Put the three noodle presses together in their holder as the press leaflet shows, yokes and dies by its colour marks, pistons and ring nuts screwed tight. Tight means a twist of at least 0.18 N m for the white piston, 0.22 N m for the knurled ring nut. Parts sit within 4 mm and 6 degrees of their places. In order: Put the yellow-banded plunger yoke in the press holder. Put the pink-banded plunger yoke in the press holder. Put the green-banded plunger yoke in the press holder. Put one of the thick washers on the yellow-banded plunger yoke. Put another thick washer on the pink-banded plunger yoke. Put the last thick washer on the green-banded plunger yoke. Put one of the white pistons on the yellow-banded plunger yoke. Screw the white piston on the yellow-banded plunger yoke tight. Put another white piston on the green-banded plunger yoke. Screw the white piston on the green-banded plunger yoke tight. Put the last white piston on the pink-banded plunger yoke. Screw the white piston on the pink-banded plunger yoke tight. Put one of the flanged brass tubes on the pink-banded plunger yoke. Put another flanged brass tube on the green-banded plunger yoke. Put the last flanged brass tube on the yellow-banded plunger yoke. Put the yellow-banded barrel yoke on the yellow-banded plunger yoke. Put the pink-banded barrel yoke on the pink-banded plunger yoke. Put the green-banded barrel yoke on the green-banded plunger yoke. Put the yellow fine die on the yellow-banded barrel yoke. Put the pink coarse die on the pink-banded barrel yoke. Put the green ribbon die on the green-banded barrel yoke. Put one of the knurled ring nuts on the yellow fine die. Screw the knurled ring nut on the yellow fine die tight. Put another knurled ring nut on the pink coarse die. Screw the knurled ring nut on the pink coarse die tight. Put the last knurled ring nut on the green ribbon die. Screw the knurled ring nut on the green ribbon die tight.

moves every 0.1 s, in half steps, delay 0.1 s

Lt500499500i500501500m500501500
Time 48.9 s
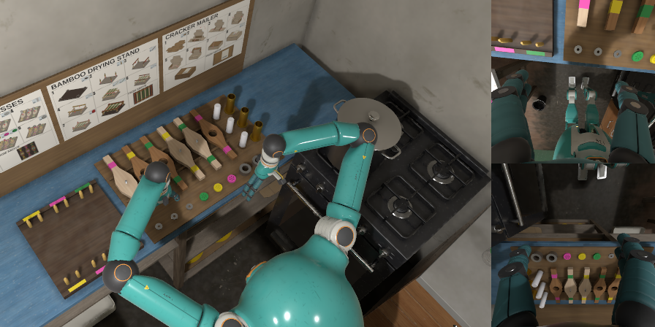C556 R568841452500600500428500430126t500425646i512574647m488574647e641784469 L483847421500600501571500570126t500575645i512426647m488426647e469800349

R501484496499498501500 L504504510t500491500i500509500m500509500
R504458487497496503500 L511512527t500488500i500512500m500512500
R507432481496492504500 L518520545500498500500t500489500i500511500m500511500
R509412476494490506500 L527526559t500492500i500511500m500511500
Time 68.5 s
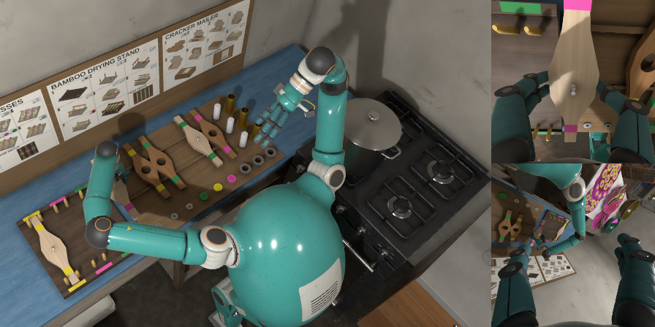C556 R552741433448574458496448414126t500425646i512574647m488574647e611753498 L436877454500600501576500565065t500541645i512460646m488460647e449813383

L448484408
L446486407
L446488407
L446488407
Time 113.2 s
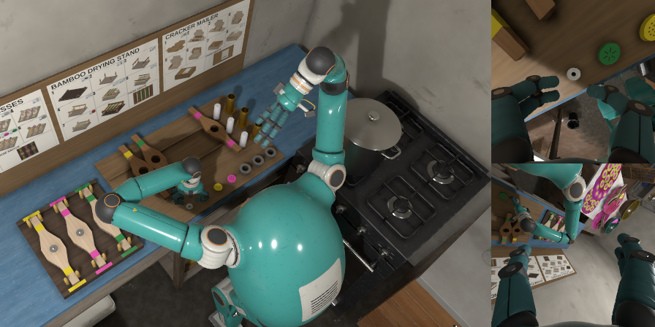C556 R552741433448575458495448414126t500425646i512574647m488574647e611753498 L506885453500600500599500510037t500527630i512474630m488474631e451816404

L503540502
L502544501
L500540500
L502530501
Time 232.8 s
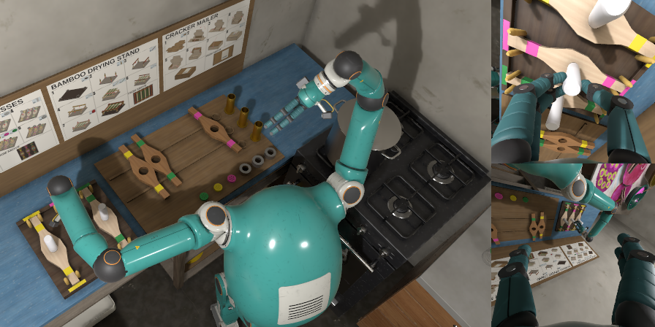C556 R563741443437575477468448421126t500425646i512574647m488574647e640753485 L414869415502600500417502556018t500519645i512483646m488484646e460809358

L504502495501620498500e501506498
L502502494501620498500
L502502494498618499500e501508496
L502502494498620499500
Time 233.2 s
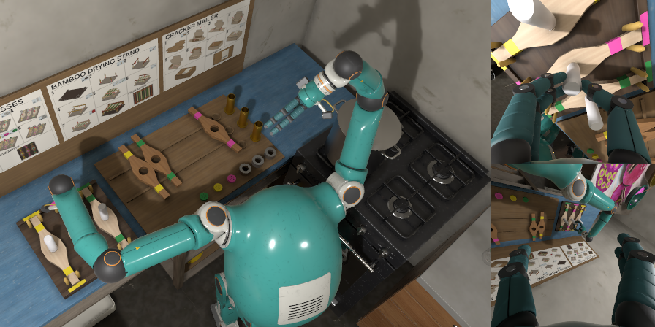C556 R563741443437574477468448421126t500425646i512574647m488574647e640754485 L414869415501600498493502600018t500519645i512483646m488484646e460810358

L502502494500618500500e502506494
L499502496500620500500
L499502496498618499500e501508496
L499502496498618499500
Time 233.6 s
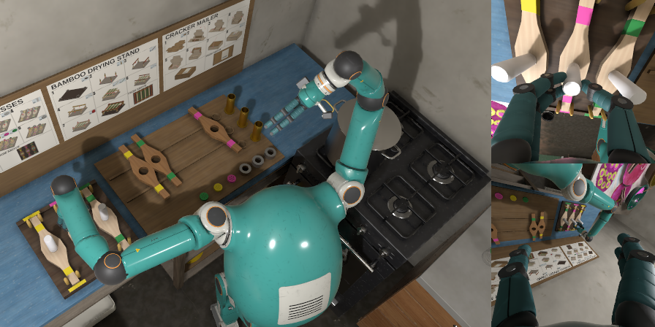C556 R563741443437574477468448420126t500425646i512574647m488574647e640753485 L414869415499600498574502568018t500518645i512483646m488484646e460811357

L497502497501618498500e501508496
L497502497501618498500
L498502499500616500500e501508496
L498502499500612500500
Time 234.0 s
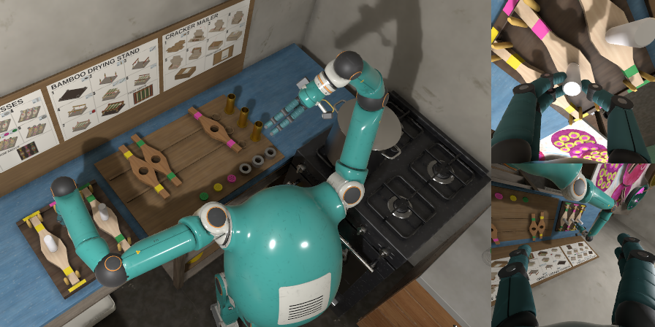C556 R563741443437574477468448420126t500425646i512574647m488574647e640753485 L414869414498600500599502485018t500518645i512483646m488484646e461813356

L497502501500600500500e501508498
L497502501500562500500
L497502501500522500500
hold
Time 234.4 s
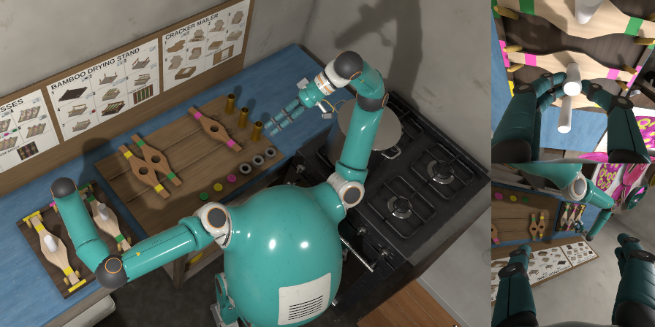C556 R563741443437574477468448420126t500425646i512574647m488574647e640753485 L414870414498600501574502432018t500518645i512483646m488484646e461814356

hold
L497500501t500487495i500509497m500510497
L497498501500496500500t500496499i500503499m500503499
L500498500500480500500t500501500i500499500m500499500
L502498501500460500500t500502500i500498500m500498500
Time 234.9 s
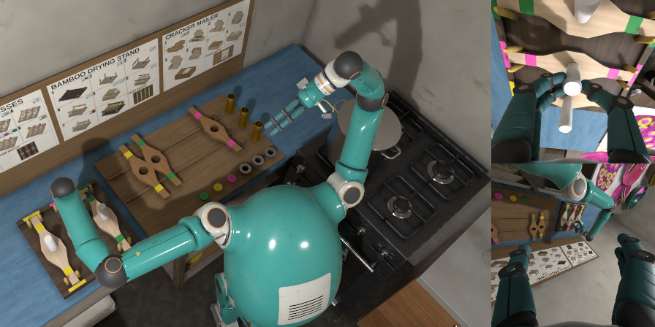C556 R563741443437575477468448420126t500425646i512574647m488574647e640753485 L413869414498600501574502433019t500519645i512482646m488484647e461814356

L502498501500428500500t500503500i500497500m500497500e500498500
L500500500499398502500t500504500i500496500m500497500
L500502500499386502500t500504500i500495500m500494499e499494502
L502500501500382500500i500497500m500495500
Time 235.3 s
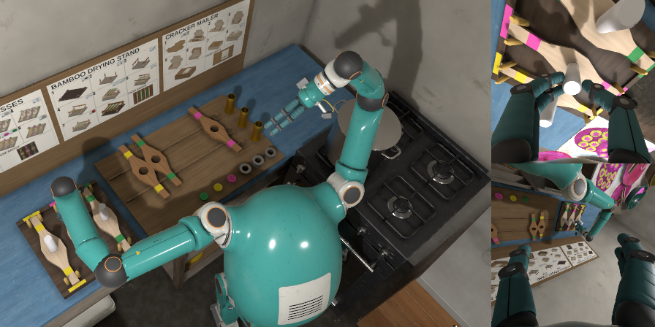C556 R563741443437575477468448420126t500425646i512574647m488574647e640753485 L414869414498600500598502479026t500523646i512479646m488480647e461813356

L503500499500382500500m500497500e496500505
L502500501500382500500
L500500500500382500500e499496504
L500500500500382500500
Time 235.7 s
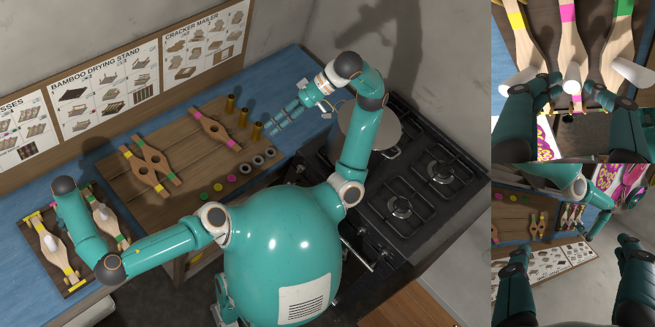C556 R563741443437575477468448420126t500425646i512574647m488574647e640753485 L414869414499600498578502563032t500525646i512476646m488476647e460812357

L501500503499382502500e499496502
L499500502497382501500
L499500502500384500500e499496502
L499500502500382500500
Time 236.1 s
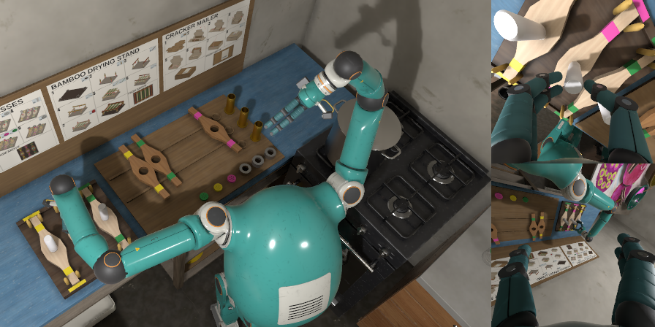C556 R563741443437575477468448420126t500425646i512574647m488574647e640753485 L414869414501600498499503600032t500525646i512476646m488476647e460810358

L500500500500382500500e500498500
L500500500500382500500
L500500500500382500500e500498500
L500500500497382501500
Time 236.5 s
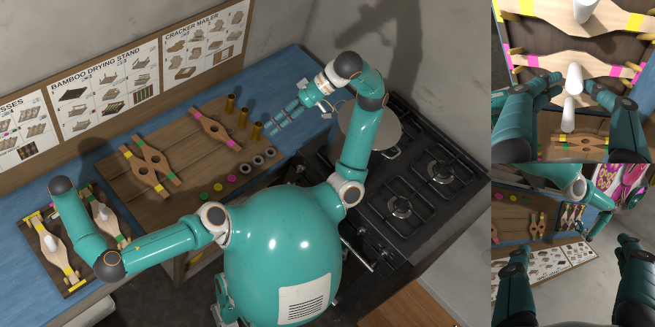C556 R563741443437575477468448420126t500425646i512574647m488574647e640753485 L414869415503600500421502562032t500525646i512476646m488476647e460809358

L498502499497382501500e503496499
L498502499500382500500
L498500499500382500500e504496495
L500498500500382500500
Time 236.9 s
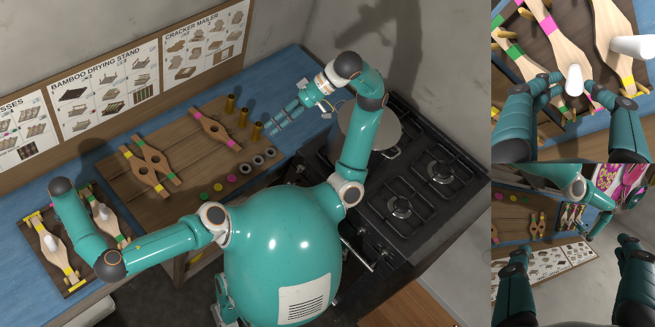C556 R563741443437574477468448421126t500425646i512574647m488574647e640754485 L414869415502600501403502477032t500525646i512476646m488476647e461808358

L500500500500382500500e503496497
L500502500500384500500
L500500500499386502500e503496497
L501500498498398499500
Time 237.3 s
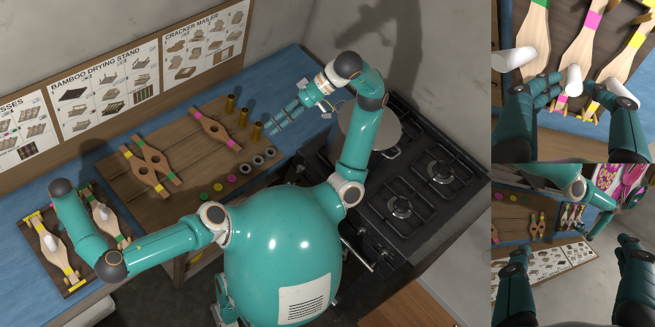C556 R563741443437574477468448421126t500425646i512574647m488574647e640753486 L414869415500600503458503409032t500525646i512476646m488476647e461807357

L501500498500438500500
hold
L498500499500498500500
hold
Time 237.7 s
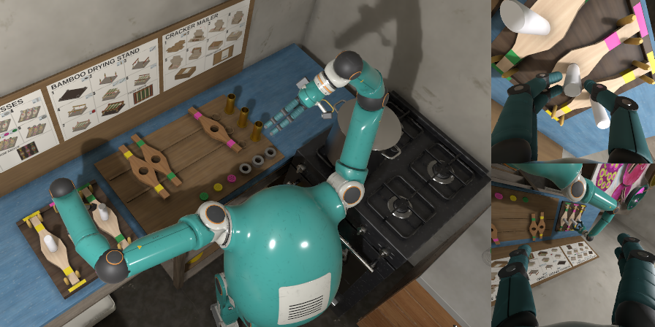C556 R563741443437575477468448420126t500425646i512574647m488574647e640753486 L414869415499600502505502400032t500525646i512476646m488476647e462806357

hold
Lt500495500i500504500m500504500
Li500505500m500505500
L500500500500502500500t500495500m500505500
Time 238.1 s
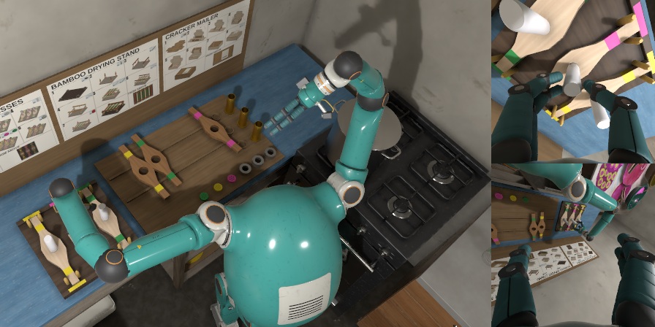C556 R563741443437575477468448421126t500425646i512574647m488574647e640753486 L413869414499600502505502400028t500523646i512478646m488478647e462806357

Lt500495500i500505500m500505500
Lt500499500i500505500m500505500
L499500502500504500500i500505500m500501500
L499502502500518500500t500495498i500502499m500503499
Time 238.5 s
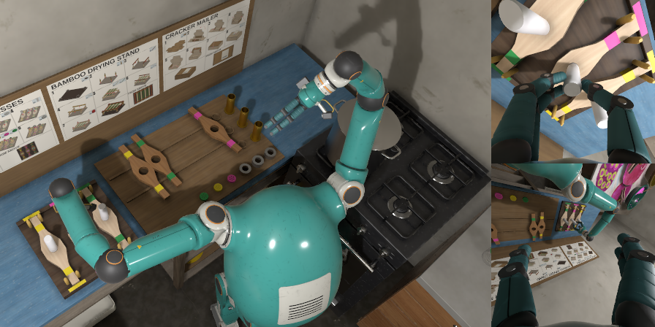C556 R563741443437574477468448420126t500425646i512574647m488574647e640753486 L413869415499600502504502400022t500521646i512482647m488482647e462806357

L500502500500538500500t500487495i500506497m500508497e498508499
L500502500500572500500t500481493i500510496m500512496
L501502503501602498500t500481493i500512496m500513495e497508501
L501502503501616498500
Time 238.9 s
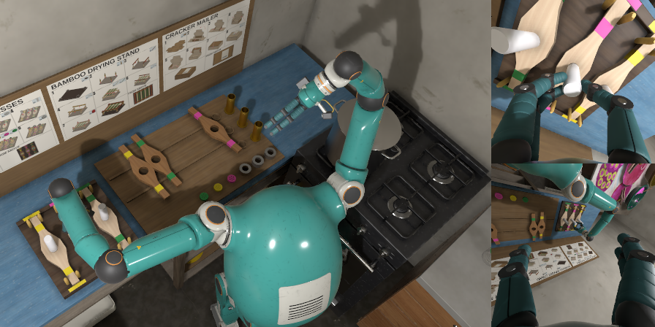C556 R563741443437575477468448420126t500425646i512574647m488574647e640753486 L413869415500600502463502407018t500518645i512483646m488483647e461807357

L501502503500618500500t500483493e497508503
L504502501500616500500
L504502501501618498500e497508501
L503504499501618498500
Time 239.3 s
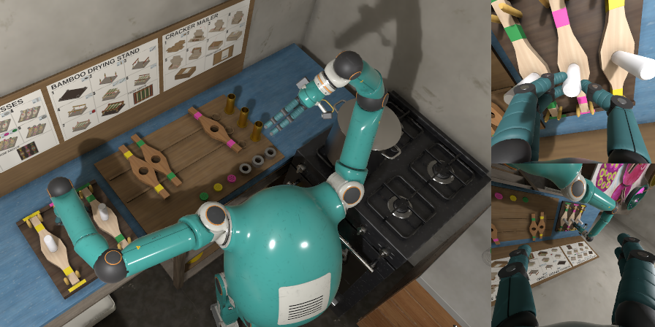C556 R563741443437575477468448420126t500425646i512574647m488574647e640754485 L414869415502600501404502471018t500518645i512483646m488483647e461808358

L503504499501618498500e497508501
L504502499500618500500
L504502499500618500500e498506499
L503502497501616498500
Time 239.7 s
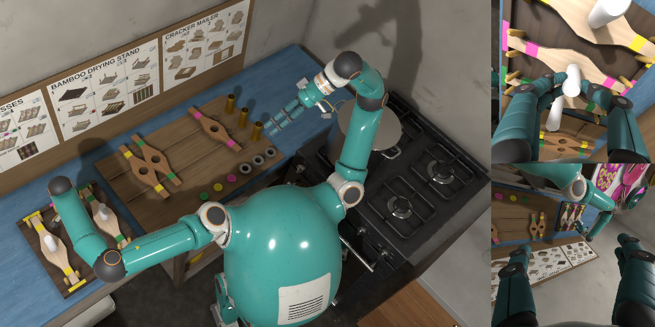C556 R563741443437575477468448421126t500425646i512574647m488574647e640753485 L414870415502600500418502557018t500518645i512483646m488483647e460809358

L503502497499616497500e501506498
L504502495498618499500
L504502495500620500500e502508494
L502502494501618498500
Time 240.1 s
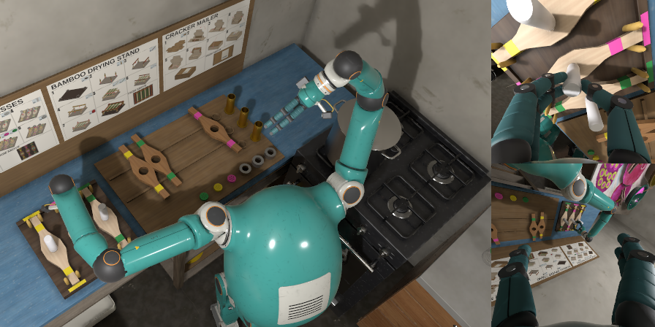C556 R563741443437575477468448421126t500425646i512574647m488574647e640753486 L414870415501600498493502600018t500518645i512484646m488483646e460810358

L502502494501616498500e501506496
L502502494500618500500
L502502494500620500500e505508491
L500502494498618499500
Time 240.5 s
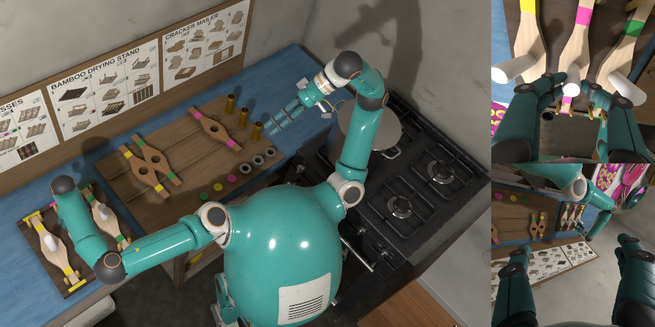C556 R563741443437574477468448421126t500425646i512574647m488574647e640753486 L414870415499600498574502568018t500518645i512483646m488483647e460811357

L499502496498616499500e501510496
L499502496500616500500
L499502497501618498500e501508496
L499502497500614500500
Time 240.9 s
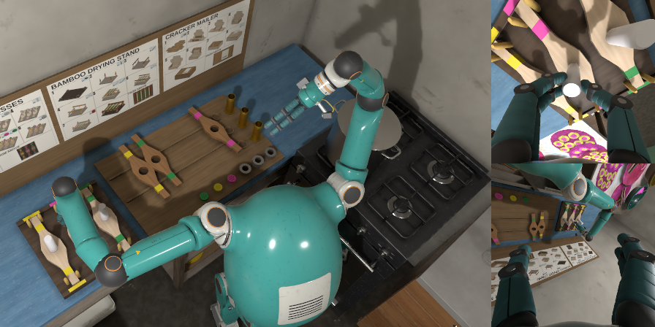C556 R563741443437574477468448420126t500425646i512574647m488574647e640753485 L414870414498600500599502486018t500518645i512483646m488483647e461813356

L498502499500600500500e501506498
L498502499500560500500
L498502499500520500500
hold
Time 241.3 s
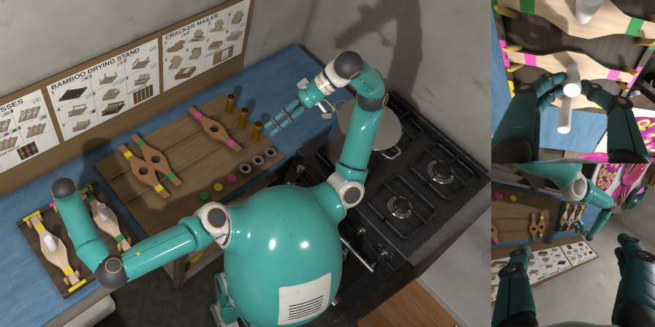C556 R563741443437574477468448421126t500425646i512574647m488574647e640753485 L414870414498600501574502433018t500518645i512483646m488483647e461814355

hold
L497500501t500487495i500509496m500510496
L497498501500496500500t500496499i500503499m500503499
L500498500500482500500t500501500i500499500m500499500
L500498500500462500500t500502500i500498500m500498500
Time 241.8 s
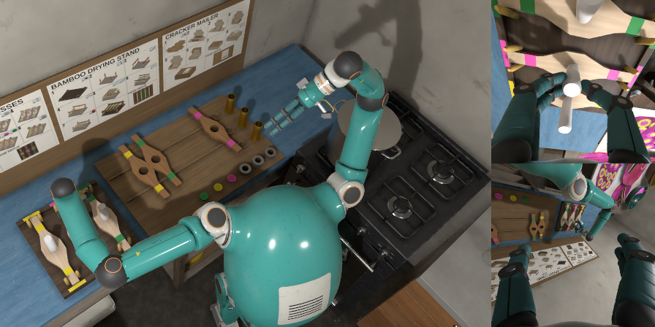C556 R563741443437575477468448420126t500425646i512574647m488574647e640753485 L413870414498600501576502435020t500519646i512483646m488482647e461814356

L502498501500428500500t500503500i500497500m500497500e500498500
L502498501500396500500t500504500i500496500m500496500
L501500498498386499500t500504500i500495500m500496500e499496502
L501500498497382501500
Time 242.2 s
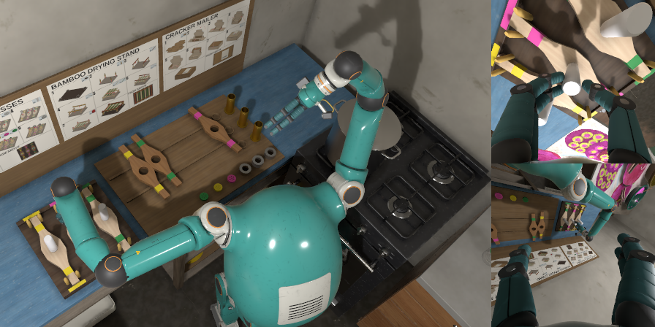C556 R563741443437575477468448420126t500425646i512574647m488574647e640753485 L414869414498600500600502491028t500523646i512479646m488478647e461813356

L502500501499382502500e499496502
L502500501500382500500
L500502500500382500500e495498507
L499502502499382502500
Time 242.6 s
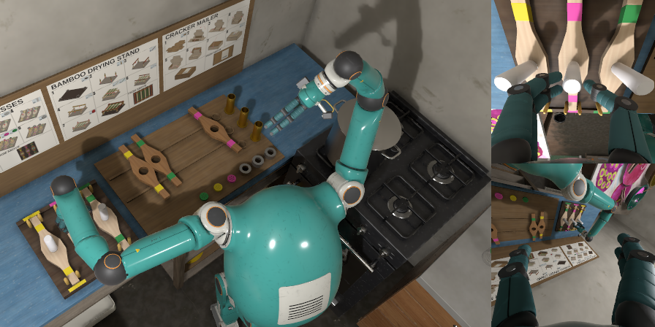C556 R563741443437574477468448420126t500425646i512574647m488574647e640753485 L414869414499600498569502572032t500525646i512476647m488476647e460811357

L501500503499384502500e499496504
L502500501500382500500
L500500500500382500500e500498500
L499500502500382500500
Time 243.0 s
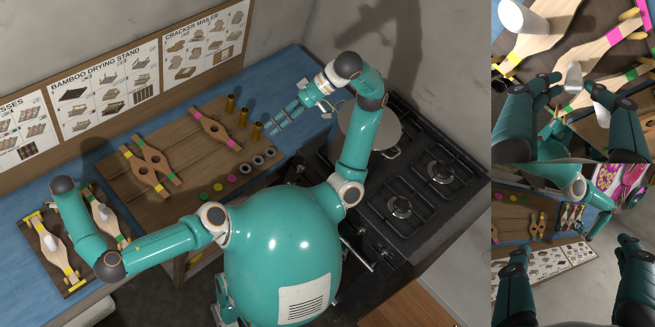C556 R563741443437575477468448420126t500425646i512574647m488574647e640754485 L414870414501600498487502599032t500525646i512476647m488476647e460810358

L499500502500382500500e499496502
L500500500497384501500
L500498500499384502500e500498500
L500500500500382500500
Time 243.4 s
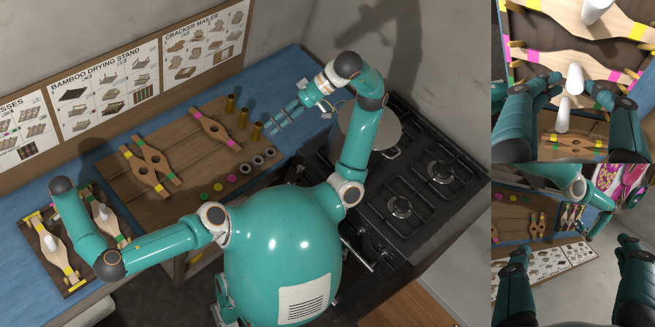C556 R563741443437575477468448421126t500425646i512574647m488574647e640753485 L414869415502600499415502553032t500525646i512476647m488476647e460809358

L498502499500380500500e503498497
L498502499500382500500
L498500499500382500500e503496497
L500498500498382499500
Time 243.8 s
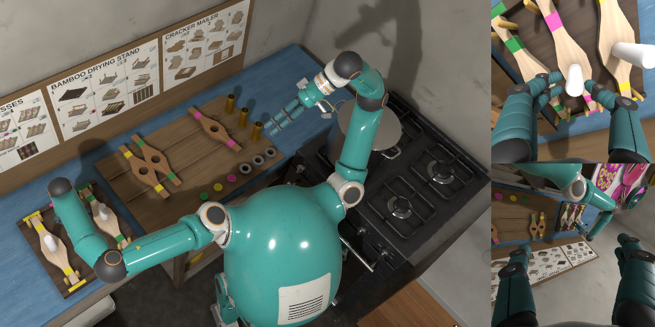C556 R563741443437575477468448421126t500425646i512574647m488574647e640753485 L414870415502600502406502466033t500525646i512476647m488476647e461808357

L500500500500382500500e503496497
L500502500499384502500
L498500499499390502500e503496497
L501500498500400500500
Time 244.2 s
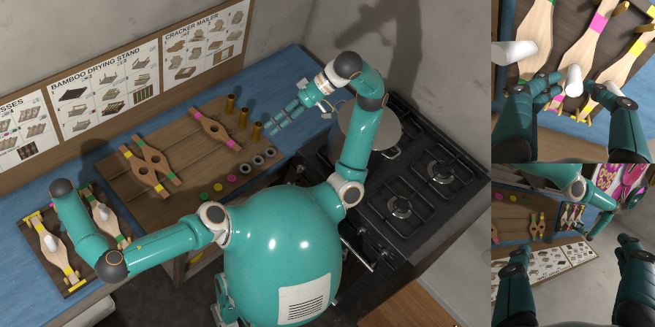C556 R563741443437575477468448421126t500425646i512574647m488574647e640753485 L414870415500600502467502406033t500525646i512476647m488476647e461807357

L501500498500438500500
L500500500
hold
hold
